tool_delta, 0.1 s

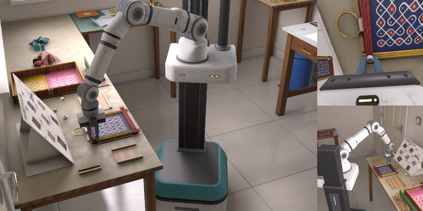R -308 1000 1405, 0 100 1, 93 0 36, 19. Base. Camera 1037, -1 52 86, 100 2 0

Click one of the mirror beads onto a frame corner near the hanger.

R500500499500499500513
